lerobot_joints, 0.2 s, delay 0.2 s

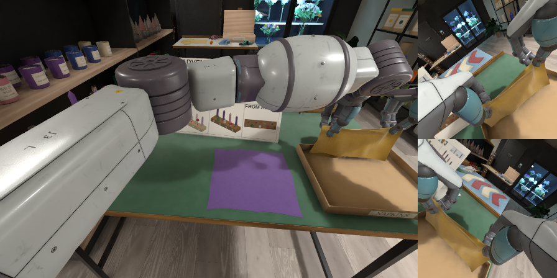R joints 114 76 -69 93 84 -63 7, 785 -537 127, 1 0 -100, 98 18 1, 0, tips 22 52 151, 31 68 153, 6 66 153. L joints 128 -7 -88 74 57 -81 73, 779 -351 112, -1 0 -100, -99 17 1, 0, tips 21 -52 151, 29 -70 154, 7 -67 152. Torso joints 285. Base. Head 4 37. Camera 263 6 448, 80 6 -60, 7 -100 0
{"right_j1.pos": 114.2, "right_j2.pos": 76.1, "right_j3.pos": -68.9, "right_j4.pos": 93.2, "right_j5.pos": 83.6, "right_j6.pos": -62.6, "right_j7.pos": 6.7, "right_grip.pos": 0, "right_thumb_x.pos": 22.3, "right_thumb_y.pos": 51.7, "right_thumb_z.pos": 151.3, "right_index_x.pos": 30.7, "right_index_y.pos": 68.1, "right_index_z.pos": 153.4, "right_middle_x.pos": 6.1, "right_middle_y.pos": 66.3, "right_middle_z.pos": 153.2, "left_j1.pos": 128.3, "left_j2.pos": -6.9, "left_j3.pos": -87.5, "left_j4.pos": 74.2, "left_j5.pos": 57.1, "left_j6.pos": -81.4, "left_j7.pos": 73.0, "left_grip.pos": 0, "left_thumb_x.pos": 21.4, "left_thumb_y.pos": -51.6, "left_thumb_z.pos": 151.3, "left_index_x.pos": 29.3, "left_index_y.pos": -69.9, "left_index_z.pos": 153.9, "left_middle_x.pos": 6.6, "left_middle_y.pos": -67.0, "left_middle_z.pos": 152.5, "t1.pos": 285.4, "forward.pos": 0.0, "left.pos": 0.0, "turn_left.pos": 0.0, "pan.pos": 4.0, "tilt.pos": 37.0}

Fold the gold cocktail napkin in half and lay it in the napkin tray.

{"right_j1.pos": 111.0, "right_j2.pos": 80.0, "right_j3.pos": -69.3, "right_j4.pos": 98.0, "right_j5.pos": 81.8, "right_j6.pos": -55.7, "right_j7.pos": 8.5, "right_grip.pos": 0, "right_thumb_x.pos": 24.6, "right_thumb_y.pos": 71.4, "right_thumb_z.pos": 143.1, "right_index_x.pos": 29.5, "right_index_y.pos": 54.5, "right_index_z.pos": 147.5, "right_middle_x.pos": 6.5, "right_middle_y.pos": 60.3, "right_middle_z.pos": 150.2, "left_j1.pos": 127.4, "left_j2.pos": -5.9, "left_j3.pos": -89.5, "left_j4.pos": 79.1, "left_j5.pos": 52.3, "left_j6.pos": -81.2, "left_j7.pos": 77.9, "left_grip.pos": 0, "left_thumb_x.pos": 23.8, "left_thumb_y.pos": -70.4, "left_thumb_z.pos": 143.6, "left_index_x.pos": 28.9, "left_index_y.pos": -55.2, "left_index_z.pos": 147.9, "left_middle_x.pos": 6.3, "left_middle_y.pos": -63.0, "left_middle_z.pos": 150.5, "t1.pos": 285.4, "forward.pos": 0.0, "left.pos": 0.2, "turn_left.pos": 0.0, "pan.pos": 4.0, "tilt.pos": 37.0}
